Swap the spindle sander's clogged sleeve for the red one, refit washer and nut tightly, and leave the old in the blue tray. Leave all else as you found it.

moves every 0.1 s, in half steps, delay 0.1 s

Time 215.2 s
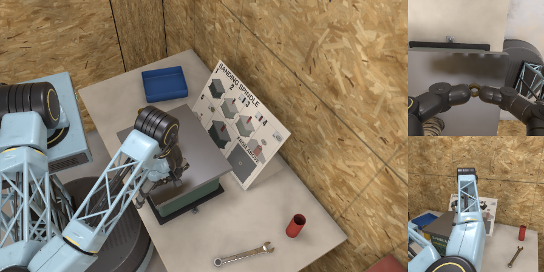C555 R470739378500600500413500451009t500481658i530596675m500514661r470597676e402708293

R499542494r500498500e497562511
R499528498e500548509
R500514500500500500500m500492496r500499500e501528506
Rt500504498m500494498
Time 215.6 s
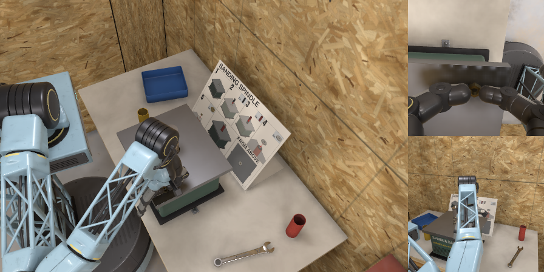C555 R470746377500600500413500451009t500481658i530595676m500514661r470594676e401719295

Ri500503499m500495498r500504499
Rt500503498i500506497r500506497
Rm500496498
R501500502500498500500t500501499i500500499m500498499r500500499
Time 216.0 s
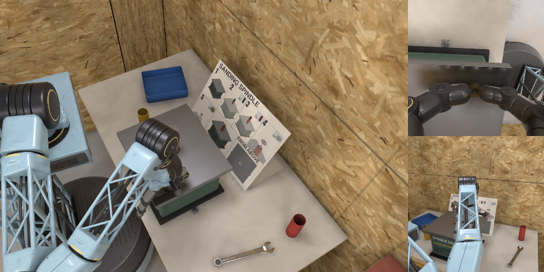C555 R470746377500600500413500451009t500481658i530599674m500514661r470599674e401719295

Rt500499500i500496502m500501500r500496502
hold
R498498501t500499500
R498480501500502500500t500497500i500508496m500505500r500508496e498468492
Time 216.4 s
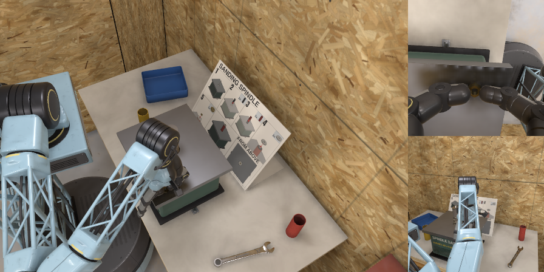C555 R470746377500600500413500450010t500481658i530596676m500514661r470596676e401719295

R499460503t500494500i500518489m500507499r500517491e503444489
R501452511t500491500i500520488m500510499r500517490e514426492
R504452523t500489500i500519487m500511499r500516489e526432497
R505446543t500488502i500513491m500511500r500514490e549442505
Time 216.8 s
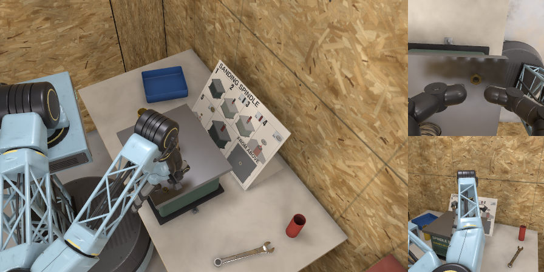C555 R471735381500600500413500451031t500471658i530618662m500525660r470615664e404705293

R505440563t500490501i500508494m500510500r500511492e573444517
R507436579t500494500i500504497m500507500r500507495e587432525
R507434583
R506434581i500501499r500501499e586430537
